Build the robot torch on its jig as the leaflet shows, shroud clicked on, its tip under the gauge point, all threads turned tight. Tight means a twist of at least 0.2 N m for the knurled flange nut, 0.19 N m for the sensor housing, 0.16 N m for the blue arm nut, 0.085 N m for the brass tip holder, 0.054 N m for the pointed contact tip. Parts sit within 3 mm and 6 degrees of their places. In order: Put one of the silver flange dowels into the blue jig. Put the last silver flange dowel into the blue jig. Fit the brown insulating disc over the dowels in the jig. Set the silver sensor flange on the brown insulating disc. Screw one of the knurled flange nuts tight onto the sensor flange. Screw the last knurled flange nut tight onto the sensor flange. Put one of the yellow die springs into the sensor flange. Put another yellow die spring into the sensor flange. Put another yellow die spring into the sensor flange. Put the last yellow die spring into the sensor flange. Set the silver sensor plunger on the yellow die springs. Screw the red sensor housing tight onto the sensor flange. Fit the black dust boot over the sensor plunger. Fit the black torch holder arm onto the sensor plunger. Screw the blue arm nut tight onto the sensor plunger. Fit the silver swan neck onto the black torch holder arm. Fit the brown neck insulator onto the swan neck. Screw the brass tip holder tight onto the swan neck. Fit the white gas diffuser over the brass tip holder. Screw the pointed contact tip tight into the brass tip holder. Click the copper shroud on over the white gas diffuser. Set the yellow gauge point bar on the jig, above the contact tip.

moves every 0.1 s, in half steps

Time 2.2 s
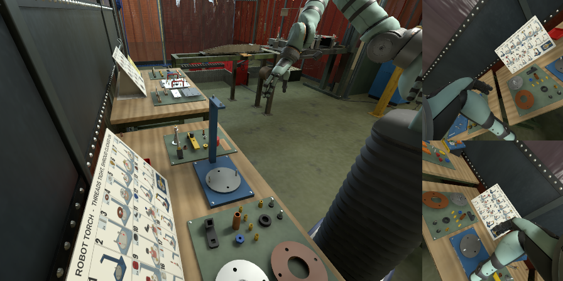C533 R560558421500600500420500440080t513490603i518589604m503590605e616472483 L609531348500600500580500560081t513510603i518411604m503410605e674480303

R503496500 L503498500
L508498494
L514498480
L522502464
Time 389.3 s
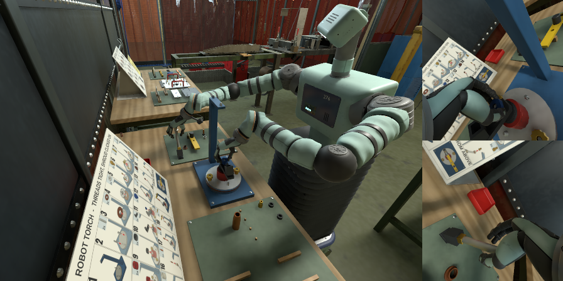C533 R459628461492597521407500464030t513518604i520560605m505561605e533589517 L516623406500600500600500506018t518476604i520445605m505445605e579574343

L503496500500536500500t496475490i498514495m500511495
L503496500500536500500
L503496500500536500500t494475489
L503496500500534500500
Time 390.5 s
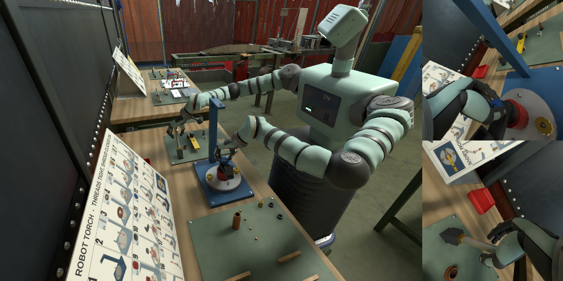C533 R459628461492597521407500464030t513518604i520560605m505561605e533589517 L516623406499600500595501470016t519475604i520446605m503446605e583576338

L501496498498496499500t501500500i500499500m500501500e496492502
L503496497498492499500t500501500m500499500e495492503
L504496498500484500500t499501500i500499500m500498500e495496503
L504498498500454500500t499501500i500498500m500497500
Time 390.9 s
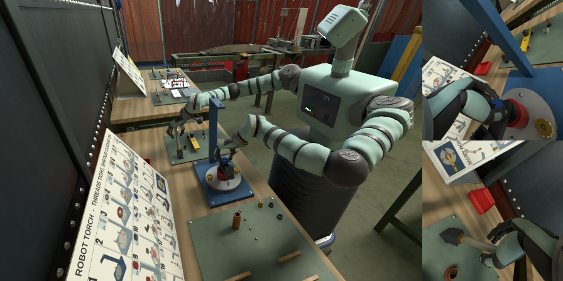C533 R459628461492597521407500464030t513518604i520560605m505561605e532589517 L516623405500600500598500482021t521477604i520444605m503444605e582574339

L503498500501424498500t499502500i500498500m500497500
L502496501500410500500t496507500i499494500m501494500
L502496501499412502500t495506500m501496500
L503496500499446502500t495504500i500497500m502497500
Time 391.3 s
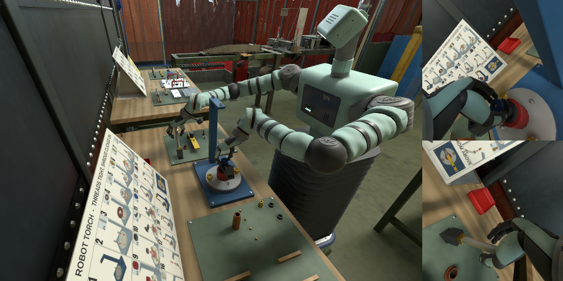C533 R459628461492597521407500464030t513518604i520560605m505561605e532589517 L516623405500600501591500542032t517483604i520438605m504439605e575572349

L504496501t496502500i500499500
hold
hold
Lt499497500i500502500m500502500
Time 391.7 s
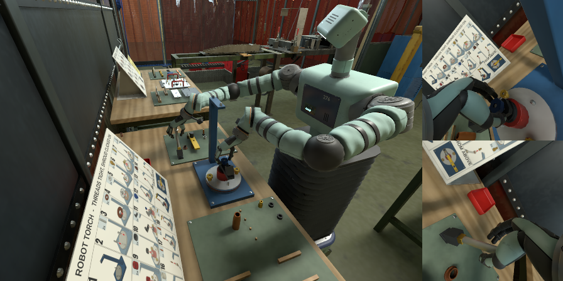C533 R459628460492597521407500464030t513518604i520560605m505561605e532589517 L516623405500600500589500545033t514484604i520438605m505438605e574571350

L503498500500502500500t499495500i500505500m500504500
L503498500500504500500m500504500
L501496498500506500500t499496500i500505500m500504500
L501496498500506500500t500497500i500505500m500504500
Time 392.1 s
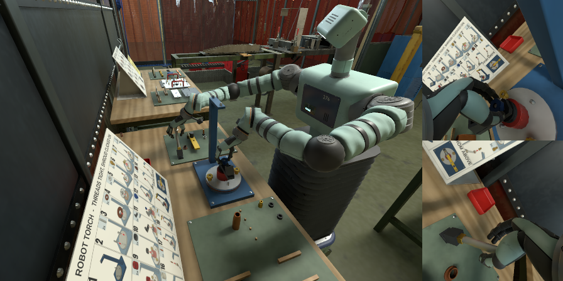C533 R459628461492597521407500464030t513518604i520560605m505561605e532589517 L516623405500600500591500542024t513479604i520442605m505442605e574572350

L503496500500504500500t500499500i500505500m500505500
L503496500500504500500t500497499i500502499m500502499
L503496500500504500500t501486496i499506498m500506497
L504498498500504500500t502475491i498510496m499510495
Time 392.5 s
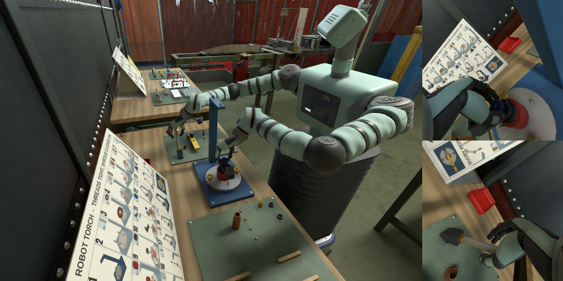C533 R459628461492597521407500464030t513518604i520560605m505561605e532589517 L516623405500600500592500539020t513477604i520445605m505444605e574572349

L504496498500506500500t503473490i498512496m499512495
L503496500500516500500i498513496m499513495
L503496500500528500500m500513495
L503496500502532501500t502476490
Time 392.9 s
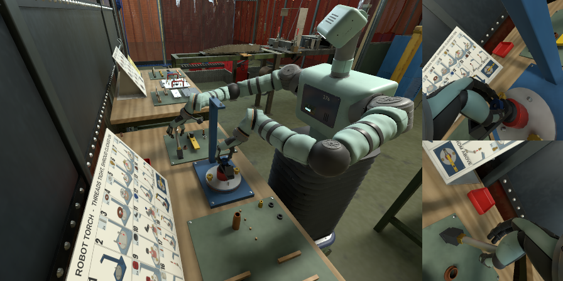C533 R459628461492597521407500464030t513518604i520560605m505561605e532589517 L516623406501600500596500528018t514476604i520445605m504444605e576573347

L501496498500530503500t500476490
L503496500500530500500
L503496500500532500500
L503496500500532500500
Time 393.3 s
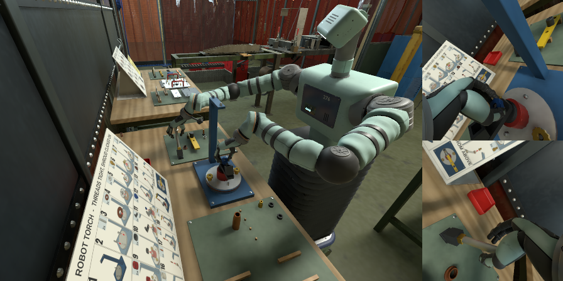C533 R459628461492597521407500464030t513518604i520560605m505561605e532589517 L516623405500600500600500501017t518475604i520445605m504446604e579574343

L503496500500532500500t495476490i498514495
L503496500502532501500
L503496500502530501500
L503496500500520500500t491476490i499514495m501510496
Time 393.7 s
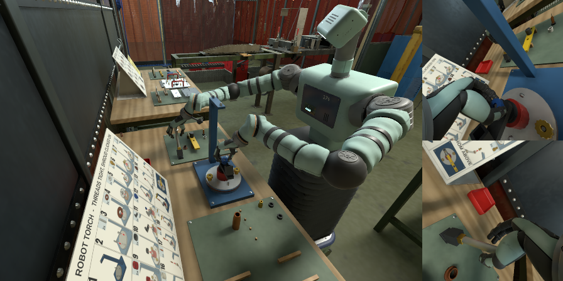C533 R459628460492597521407500464030t513518604i520560605m505561605e532589517 L516623405499600500598501481017t520475603i519445605m504447604e582575339

hold
Lt489476490m501509496
hold
Lt488476490
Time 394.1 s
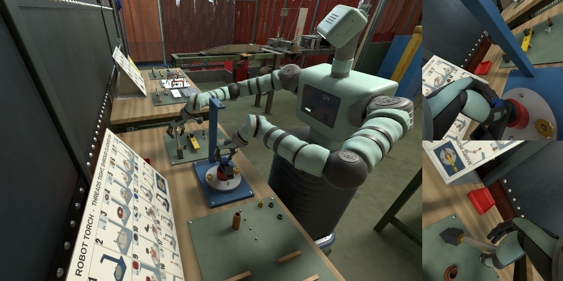C533 R459628461492597521407500464030t513518604i520560605m505561605e532589517 L516623405500600500598500478017t520475604i520445605m505447604e582575339

hold
Lt487476490i499513496
hold
Lt486476490
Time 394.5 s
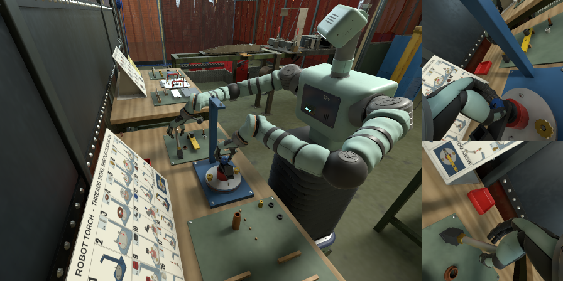C533 R459628461492597521407500464030t513518604i520560605m505561605e532589517 L516623406500600500598500478017t518476604i520446605m505446604e582575339

hold
hold
L503496497500500500500t495488496i499506498m500506498
L503496497500496500500t501500500i500499500m500501500
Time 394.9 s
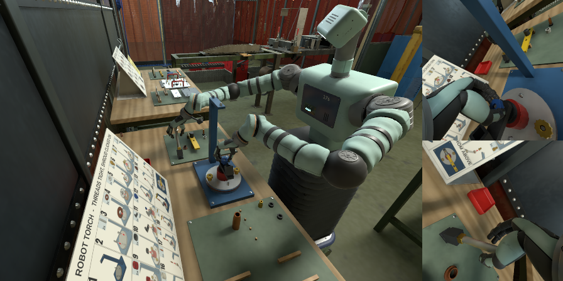C533 R459628461492597521407500464030t513518604i520560605m505561605e532589517 L516623406500600500598500479018t517476604i521446605m505445605e582575339

L503496497500492500500t501501500m500499500
L504496498500486500500t500501500i500498500m500498500
L504498498500460500500t499501500i500498500m500498500
L503498500500432500500t499502500i500497500m500498500
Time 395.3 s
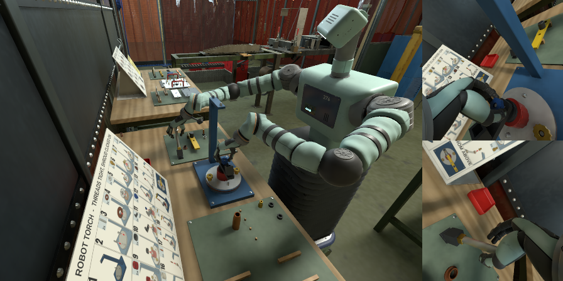C533 R459628460492597521407500464030t513518604i520560605m505561605e532589517 L516623405500600500600500496023t518478604i521443605m505443605e580575341

L503496500500422500500t498506500i499494500m500494500e464482548
L503496500500424500500t496505500i499495500
L502496501499452502500i499497500m500497500
Lt497502500
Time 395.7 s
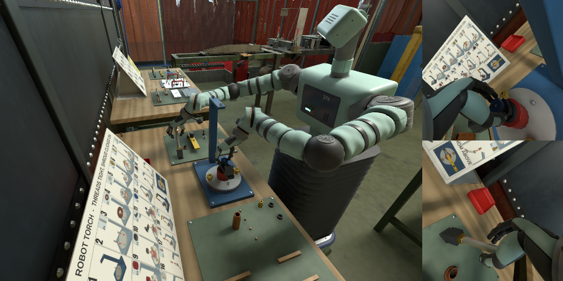C533 R459628461492597521407500464030t513518604i520560605m505561605e532589517 L516623406500600500589500545033t515483604i520438605m505438605e574572350

Lt498501500
hold
Lt499497500i500503500m500502500
L503498500500502500500t499496500i500505500m500505500
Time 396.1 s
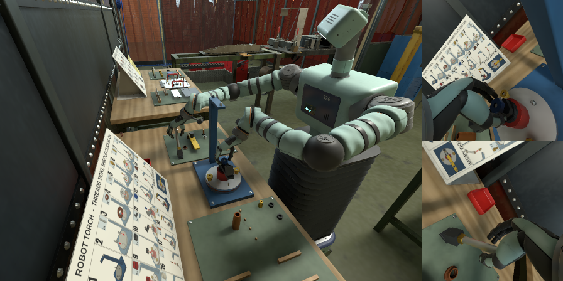C533 R459628460492597521407500464030t513518604i520560605m505561605e532589517 L516623405500600500589500545033t513483604i520438605m505438605e574571350

L503498500500504500500t500496500
L503496500500504500500t500496500i500505500m500505500
L504496498500504500500t500497500i500505500m500505500
L504496498500504500500t500497500i500505500m500505500
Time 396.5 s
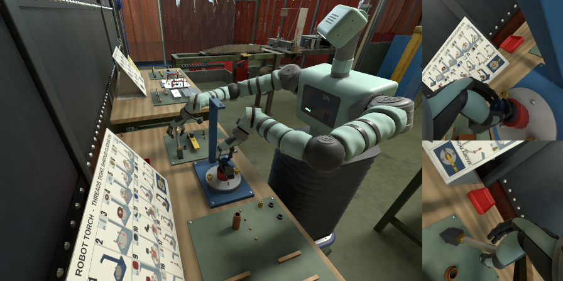C533 R459628461492597521407500464030t513518604i520560605m505561605e532589517 L516623405500600500591500543023t513479604i520443606m505444605e574572350

L503496500500504500500t500496499i500503499m500502499
L503496500500504500500t501485496i499507497m500505497
L503498500500506500500t502476491i498512495m500510495
Lt502474490i498514495m500511495
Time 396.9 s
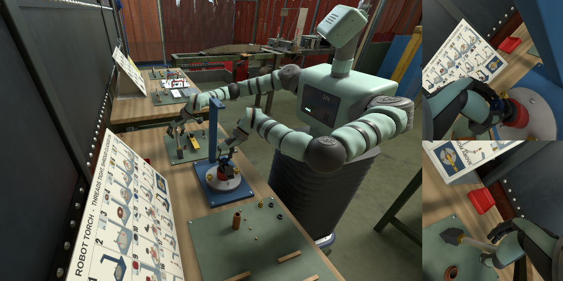C533 R459628461492597521407500464030t513518604i520560605m505561605e532589517 L516623405500600500592500539019t513477604i520444605m505445604e575572349

L503496500500506500500i498515495m500512495
L503496500500516500500
L503496500500528500500t502475490
L503496500502532501500m499511496
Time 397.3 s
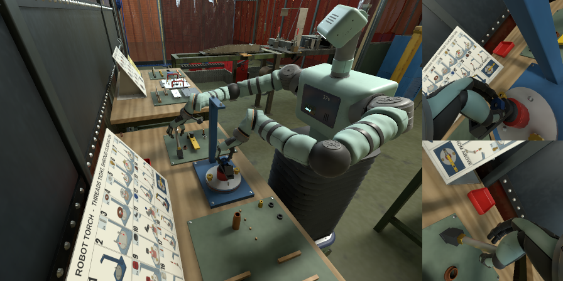C533 R459628460492597521407500464030t513518604i520560605m505561605e532589517 L516623405500600500597500525019t516477604i520444605m505447604e576573347

L503496503502532501500
L503496503500532500500
L503496503500532500500
L503496503500532500500t496476490m501509496
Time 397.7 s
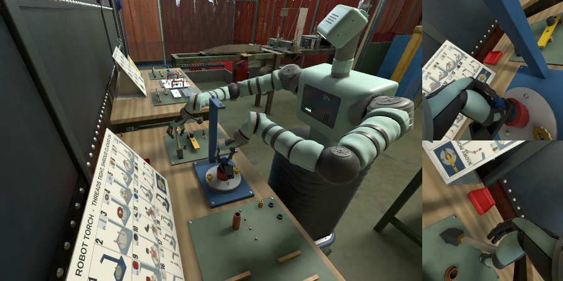C533 R459628460492597521407500464030t513518604i520560605m505561605e532589517 L516623405500600500600500504018t518476604i520444605m504447604e579574342

L503496503500532500500
L503496503500534500500
L502496504502532501500t492476491i498516495
L503496500502518501500
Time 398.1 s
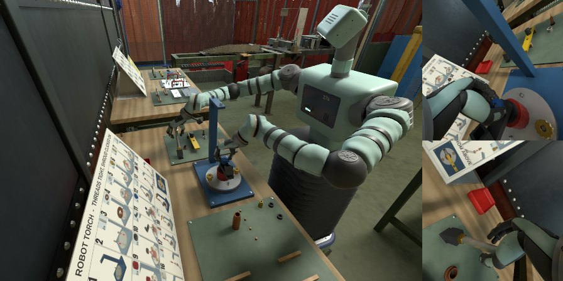C533 R459628461492597521407500464030t513518604i520560605m505561605e532589517 L516623405499600500598500480017t520475603i520445605m505446605e582575339

Lt491477491i499513496
L503496500
Lt490477490m500511495
hold
Lt489477490
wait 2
Rt500504500i500496500m500495500 Lt488476490
hold
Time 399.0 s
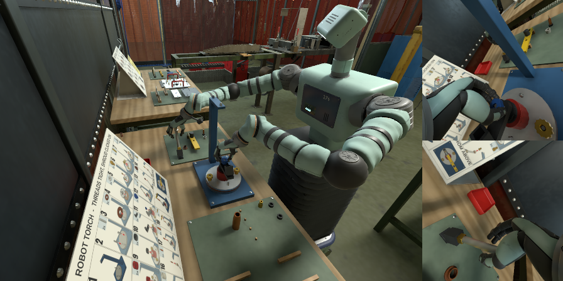C533 R459628461492597521407500464029t513518604i520560605m505560605e532589517 L516623405499600500598501479017t518475604i521446605m504446605e582575339

Rt500504500m500495500
Rt500504500i500497500m500495500
Ri500497500m500495500 Lt488476489i498512496
Rt500503500i500497500m500495500
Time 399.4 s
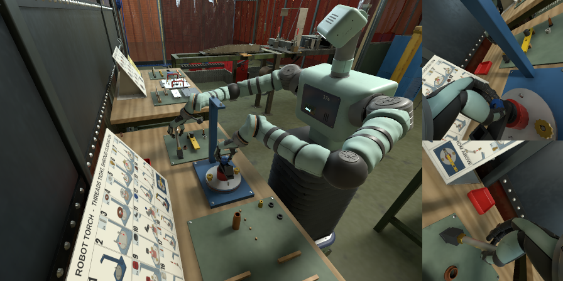C533 R459628461492597521407500464019t513523604i520556605m505554605e532589517 L516623406499600500598501479017t518475604i521446605m504446605e582575339

Rt500503500i500497500m500495500
Rt500503500i500497500m500495500
Rt500504500i500497500m500495500
Rt500499500i500496500m500500499
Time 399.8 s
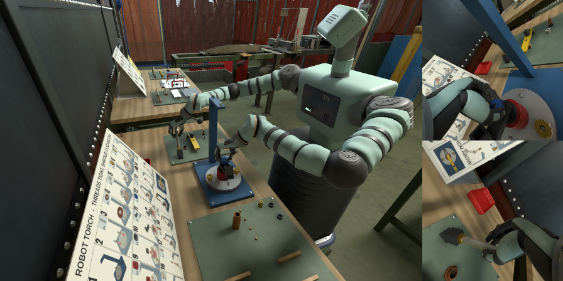C533 R459628461492597521407500464012t513526604i520552605m505549606e532589517 L516623406499600500598501479017t517475604i521446605m504446605e582575339

hold
Ri500496500
Rt500506499i500500499m500497499
Rt501515496i499496499m500492498
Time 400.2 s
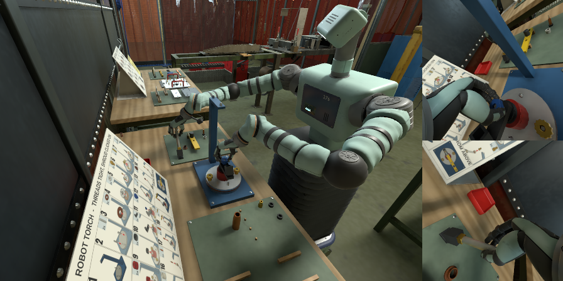C533 R459628461492597521407500464012t513524604i520549605m505549605e532589517 L516623406499600500598501479017t517475604i521446605m504446605e582575339

Rt502518494i499495498m500491497
Ri499494498
Rt501515495i499493497m499491496
Rt501515495
Rt501516495
hold
Rt501517494m500491495
Ri498492497m500490495
Rt502517494
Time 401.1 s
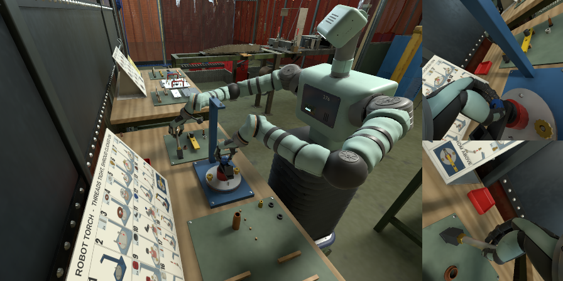C533 R459628461492597521407500464008t513528604i520549605m505548605e532589517 L516623406499600500598501479017t517475604i521446605m504446605e582575339

R504496495t502518493
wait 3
Lt495488496i499506498m500506498
Lt501500500i500501500m500501500
Lt500501500i500499500m500499500
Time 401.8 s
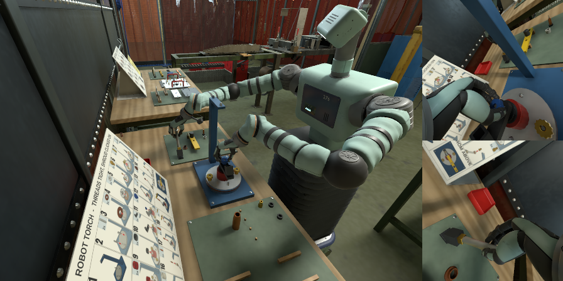C533 R459628460492597521407500464008t513528604i520549605m505548605e532589517 L516623406499600500598501479019t519477604i521445605m504445605e582575339

Lt499501500i500498500m500498500
Rt502520493i498491497m499488494 Lt498502500i500498500m500497500
Rt502521492i498490497 Lt498502500i500498500m500497500
Lt496507500i500494500m501494500
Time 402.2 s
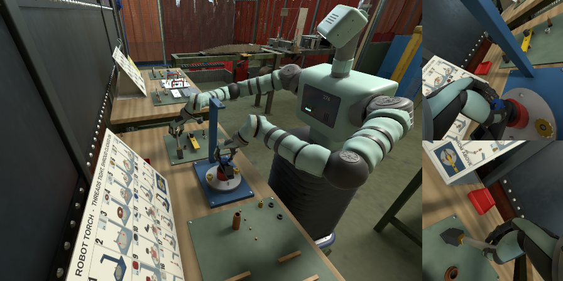C533 R459628460492597521407500464008t513528604i519549605m504547605e532589517 L516623405499600500598501478024t518479604i521442605m504442605e582575339

R503496500i499490496m500488493 Lt495507500
Lt496504500i499496500
hold
R502494501 L503496500
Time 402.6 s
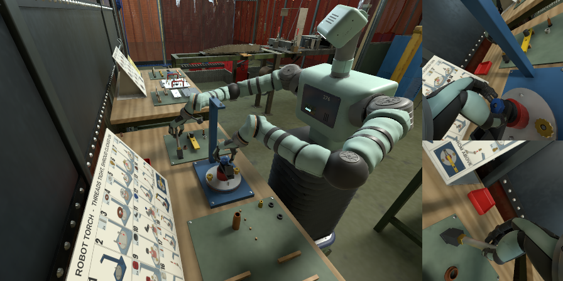C533 R459628460492597521407500464007t513528604i520549605m505547605e532589517 L516623405499600500598501478034t514484604i520438605m505437605e582575339

R500490503
R501484506 L503494500
R500478510 Lt499500500
R499472514
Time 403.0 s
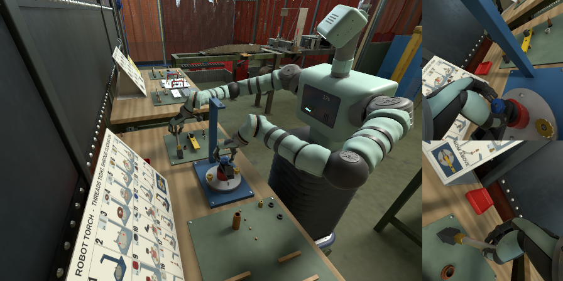C533 R458625462492597521407500464008t513528604i520549605m505547605e532588518 L516623405499600500598501478034t513484604i520437605m505437605e582575339

R497468516 L503496500498500499500
R496460517 L503488500
R496446517 L503474500
R497428513 L511460493500498500500
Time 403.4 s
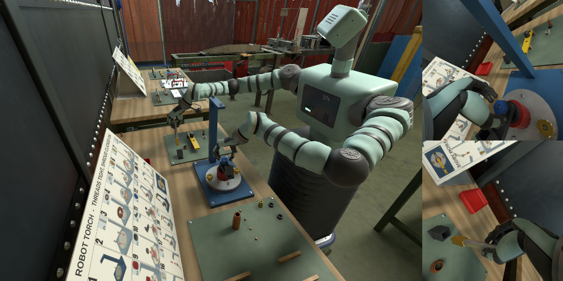C533 R457618465492597521407500464007t513528604i520548605m505547605e532584520 L516620405500600500598500478034t513484604i520437605m505437605e582573339

R501410506 L522450482500492500500
R513398497 L541452466502484501500
R529396496 L562464447502474501500
R555416493 L574480434500468500500
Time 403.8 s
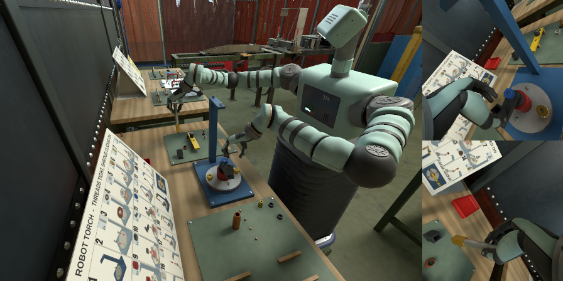C533 R461595466491597521407500464007t513528604i520548605m505547605e530575521 L527611396499600500600501493034t513484604i520437605m505437605e588566332

R583446490 L580492431500466497500
R599472490501502498500 L577508434500466497500
R606488491 L571530439498466499500
R608496488501500498500 L559554447498470499500
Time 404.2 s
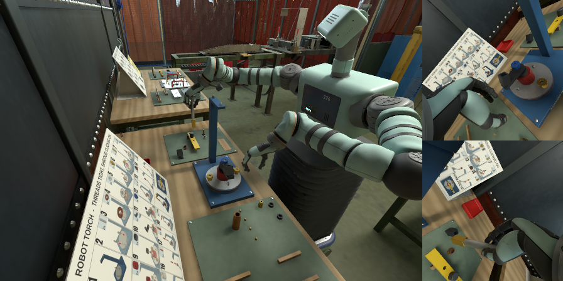C533 R480590464491597521407499464007t513528604i520548605m505547605e532571528 L541614384499600500599501515034t513484604i520437605m505437605e601564322

R608498488 L547574458498476499500
R608498488 L537580468500482497500
R608498488503502497500 L529574474500486500500
R608498482 L522560482500488500500e514532499
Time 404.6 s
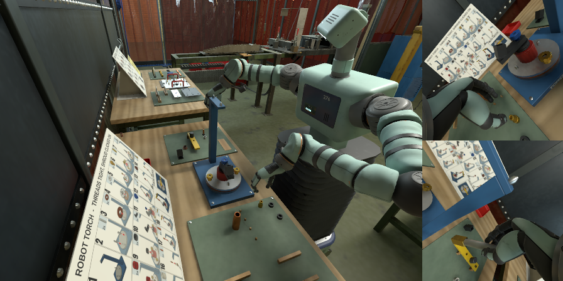C533 R506590461490597523406499465007t514528604i520548605m505547605e534565533 L550632376500600500595500531034t513484604i520437605m505437605e608573319

R603498468 L517542488498492499500
R592498451 L511524493
R575498430 L505508497500498500500
R561496413501502498500t500521492
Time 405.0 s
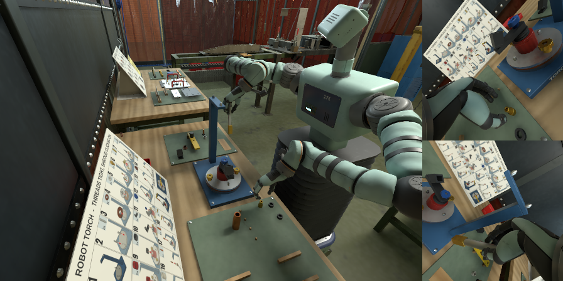C533 R523590451491597523406499465007t514528604i520548605m505547605e529554521 L551637374500600500594500534034t513484604i520437605m505437605e610576319

R549496403e478466379
R534498399e487484383
R518500399e496502388
R495502402500500500500
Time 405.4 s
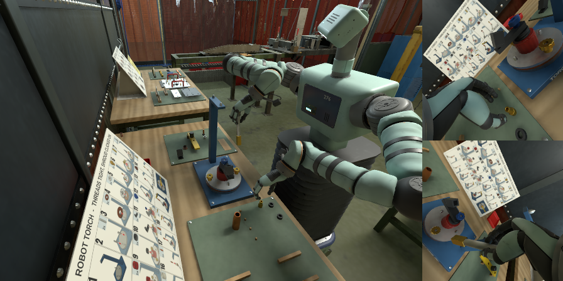C533 R529591426491596525406500466007t513528604i520548605m505547605e526548495 L551637374500600500594500534034t513484604i520437605m505437605e610576319

R467508408
R449510420
R445512434e505566450
R456516453e506562461
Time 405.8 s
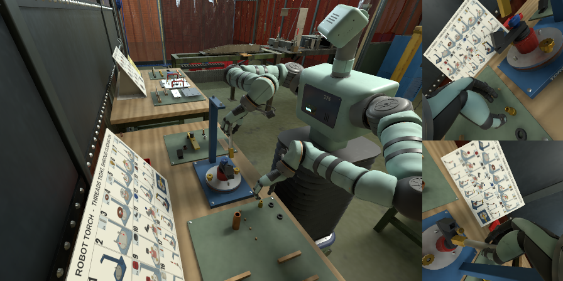C533 R520593410492596526406501466007t513528604i520548605m505547605e528557479 L551637374500600500594500534034t513484604i520437605m505437605e610576319

R476520470
R493516484
hold
R500498503499500502500
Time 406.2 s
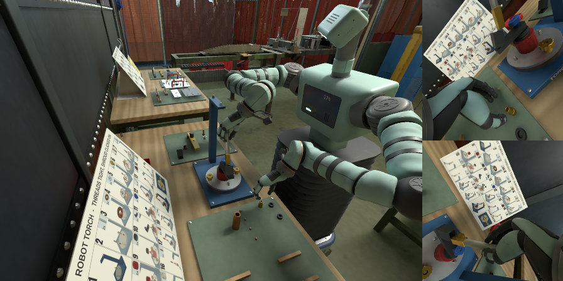C533 R517597405491596525406500466007t513528604i520548605m505547605e529563475 L551637374500600500594500534034t513484604i520437605m505437605e610576319

hold
hold
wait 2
R502496504
R502496507 L501496506
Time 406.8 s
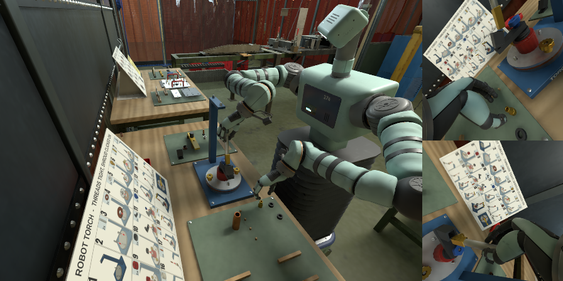C533 R517597405491596525406500466007t513528604i520548605m505547605e529563475 L551637374500600500594500534034t513484604i520437605m505437605e610576319

hold
hold
R502496504
hold
hold
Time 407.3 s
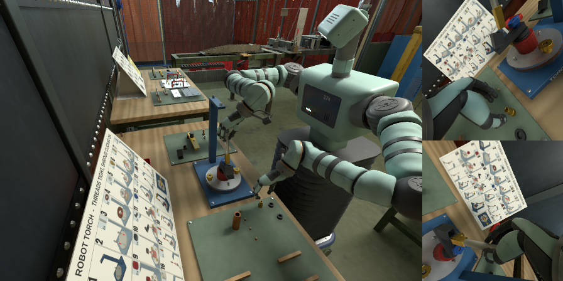C533 R517597406491596525406500466007t513528604i520548605m505547605e528563476 L551637374500600500594500534034t513484604i520437605m505437605e609576319

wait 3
R500496503497500500500 Lt500496500i500504500m500504500
R500496503494500498500 Li500505500m500505500
R500496503493500496500 Lt500496500i500505500
R499496504493500496500 Lt500500501i500501500m501500500
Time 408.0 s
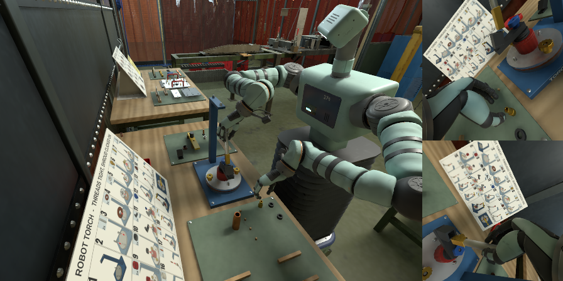C533 R516597405493597521406500466007t513528604i520548605m505547605e528564477 L551637374500600500594500534027t513481604i520442605m505442605e609576319

R499498504493500496500 Lt500494499i500503499m500503499
R501498506490500497500 Lt500499500i500501500m500501500
R501496506490500497500 Lt500495499i500503500m500503500
R499496504493500496500 Lt501490498i499505499m500505499
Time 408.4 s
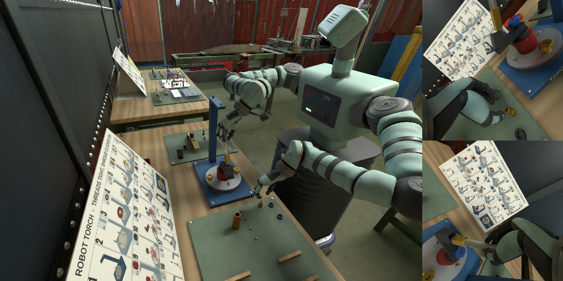C533 R516597406495599516406500466007t513528604i520548605m505547605e527566480 L551637374500600500594500534022t513478604i520444605m505443605e609576319

R500496503493500496500 Lt500501500i500499500m500499500
R500496503491500498500 Lt500503501m500498501
R500498503493500496500 Lm500497501
R499496504494500498500
